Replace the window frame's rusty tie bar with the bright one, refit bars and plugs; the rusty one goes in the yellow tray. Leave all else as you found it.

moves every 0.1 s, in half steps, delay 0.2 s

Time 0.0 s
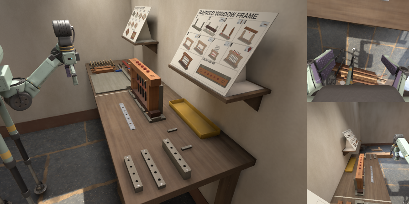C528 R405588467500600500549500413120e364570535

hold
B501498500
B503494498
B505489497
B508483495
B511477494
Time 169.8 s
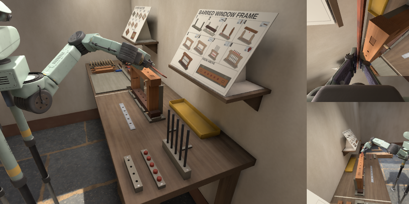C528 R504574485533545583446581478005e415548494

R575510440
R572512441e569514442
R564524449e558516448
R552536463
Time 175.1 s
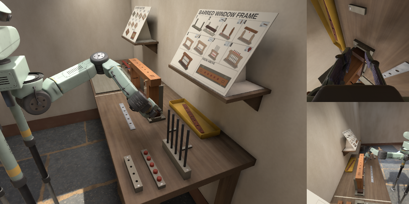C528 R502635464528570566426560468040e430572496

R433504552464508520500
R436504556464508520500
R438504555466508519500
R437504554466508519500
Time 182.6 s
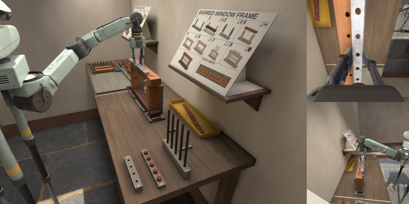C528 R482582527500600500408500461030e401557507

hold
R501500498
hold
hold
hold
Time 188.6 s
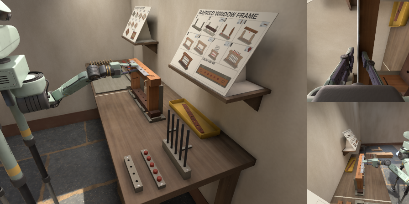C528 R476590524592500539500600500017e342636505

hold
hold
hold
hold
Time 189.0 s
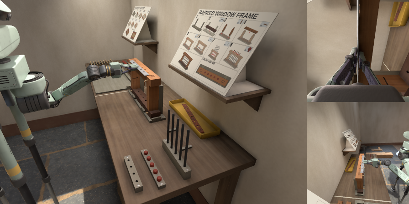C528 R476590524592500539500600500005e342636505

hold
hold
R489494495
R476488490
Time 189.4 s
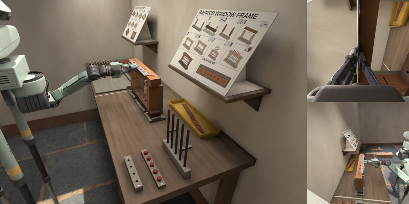C528 R476590524592500539500600500005e342636505

R459492483
R452502480
R463528485
R482554492
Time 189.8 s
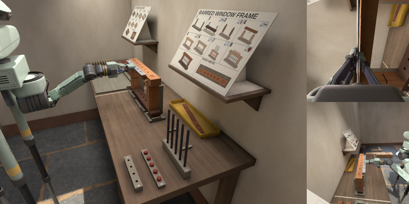C528 R469589521592501539499600500005e336636502

R496578498
R500590500
R506598502
R513592505
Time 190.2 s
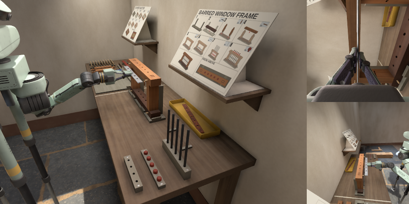C528 R467604520592500539500600500005e331647491

R517578507
R515558506
R509530504
hold
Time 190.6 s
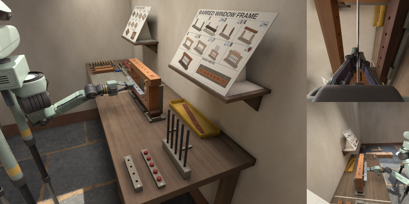C528 R470620522592500539500600500005e332656483

hold
hold
R500498500501500498500
hold
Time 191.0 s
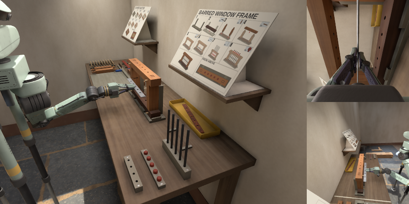C528 R470622522592501539499600500005e332656483

R502500501502500496500
R504500502
R505500504
R509498504501500498500
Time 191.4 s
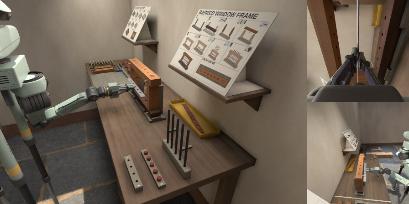C528 R471622522592499539501600500005e332657482

R511498505
R512498503
R509498504
R511498505
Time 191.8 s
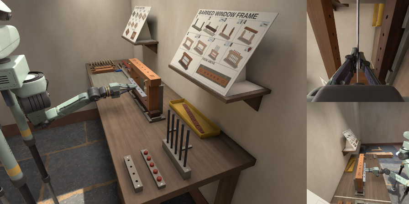C528 R473622523592499538501600501005e335658483

R511498505
R511498505
R508498506
R511498505
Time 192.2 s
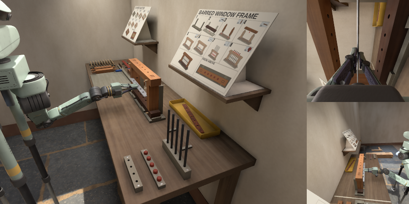C528 R475622524592499538501600501005e337658484

R511498505
R511498505
R509498504
R509498504
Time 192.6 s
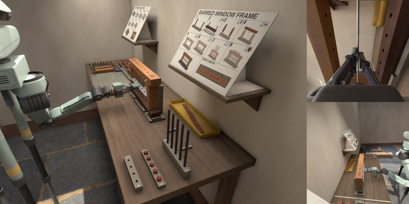C528 R478622525592499539501600501005e339658486

R511498505
R511498505
R511498505
R511498505
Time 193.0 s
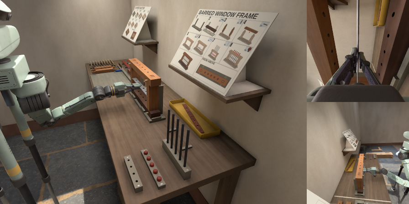C528 R480622526592499538501600501005e342658487

R511498505
R509498504
R509498504
hold
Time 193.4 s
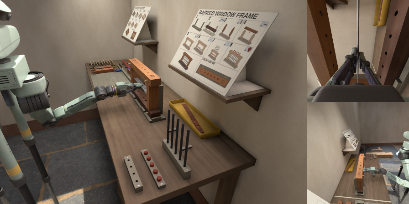C528 R482622527592499538501600501005e344658488

R500498500
hold
hold
hold
hold
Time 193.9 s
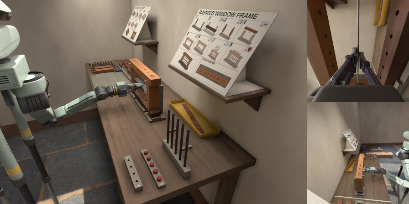C528 R482622527592499539501600501005e344658488

hold
R500500500500500500516
hold
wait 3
R485500494
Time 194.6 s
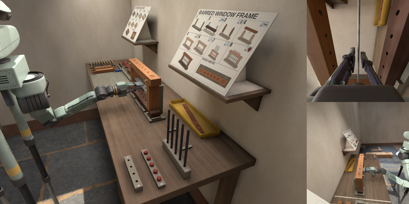C528 R482621527592499539501600501022e344658488

R465500485
R453496478497500503500
R454490475490498509500
R464482472482498517500
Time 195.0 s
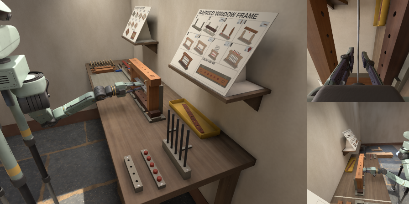C528 R478622525592499539501600501022e339658485

R475476470476496522500
R484470470472494525500
R486470470471494527500
R486470470471494529500
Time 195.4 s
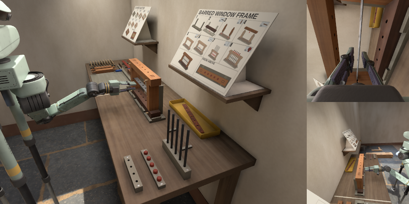C528 R471618519590515540490599487022e336649493

R486470470471494529500
R489470469471494529500
R491470470471494527500
R495470465470492526500
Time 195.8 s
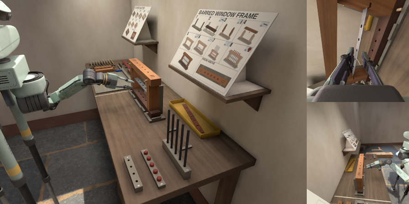C528 R468611513583541538472590466022e343631507

R501468457469490524500
R513466443470486520500
R523468434470480516500e592412534
R537468422469476511500e609416525
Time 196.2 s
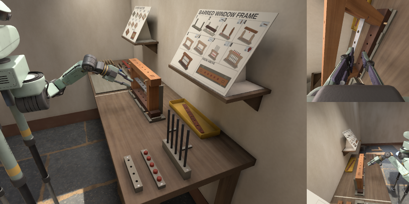C528 R467605505572562532460574446022e356613517

R547470413472474506500e620422513
R555470408472472504500e614404502
R556470406473470502500e600382489
R557468404472468499500e592378477
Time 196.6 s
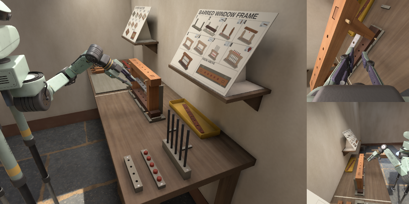C528 R475598488562573529466558426022e379595520

R557470404472468499500e598404467
R557472404471470501500e592408456
R557472404472470499500e586416449
R554470406474470500500e588436445
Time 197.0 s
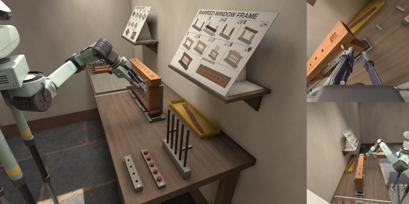C528 R487592468555579527485542410022e399572513

R555470404472470499500e594458439
R557478409474470500500e586470438
R556482411475470498500
R562492409476468495500e588500433
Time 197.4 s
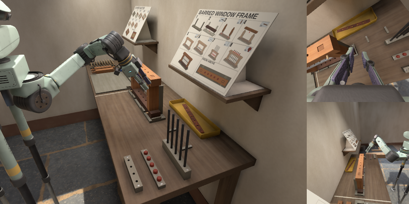C528 R498586449548584523505524403022e418561501

R563504411477468493500e582508432
R566520415482470492500e574508431
R566530415483474493500e566508430
R554534427490482494500
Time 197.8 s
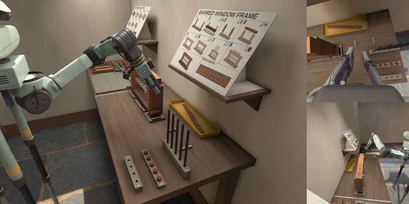C528 R511585430546587520528507404022e435561486

R536532450
R520520473
R508510490
hold
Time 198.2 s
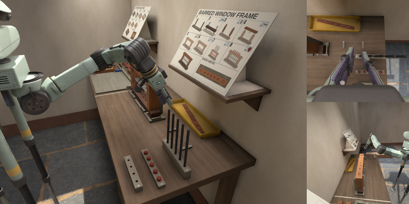C528 R521592417546587520539501408022e444563476

hold
hold
hold
R500512500
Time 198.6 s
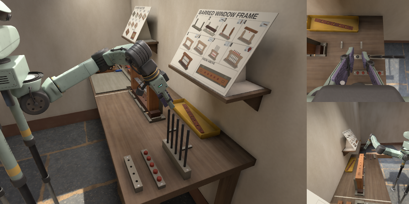C528 R522592416546586520538500408022e444563476

R500522500
R501528503
R501526503
R500518500
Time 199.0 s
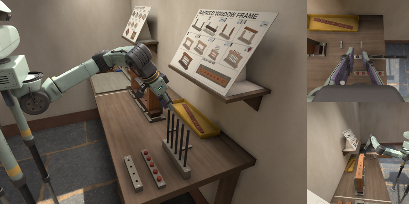C528 R522596416546586520538500408022e444565477

hold
hold
R500498500500500500478
hold
hold
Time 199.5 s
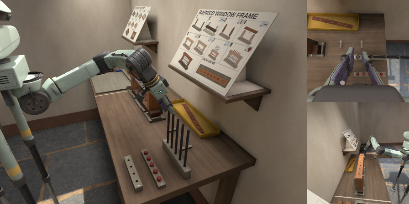C528 R522598416546586520538500408022e444567477

hold
hold
hold
hold
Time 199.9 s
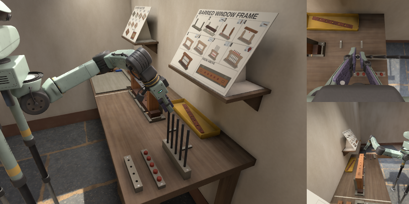C528 R522598416546586520538500408009e444567477

hold
hold
hold
R500498500
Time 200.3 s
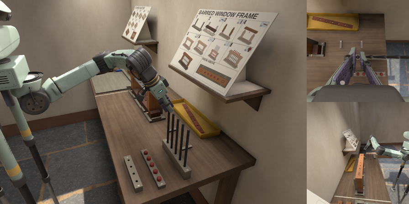C528 R522598416546586520538500408009e444567477

R501494498
R499486497e497486497
R498478499
R498464499
R500450500
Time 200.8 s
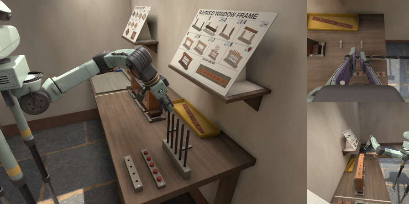C528 R522596416546586520538501408009e444565477

R498436506
R493428517e486466496
R487422538e473466513
R482420560500502500500e463468528
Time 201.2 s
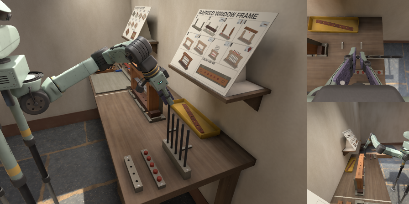C528 R521586417546587519538500408009e443559475

R478418573500504500500e458472534
R478418575500504500500e458474533
R476416573500504500500e459474526
R476414574500504500500e461472521
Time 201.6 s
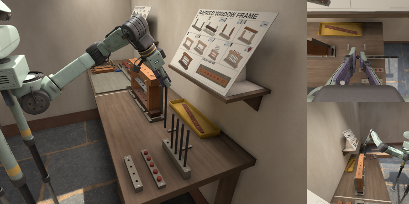C528 R517569429546587518536500407009e435553481

R476414574e461472516
R476416574501502498500e464472513
R478416575501504498500e466470510
R478418575e468470504
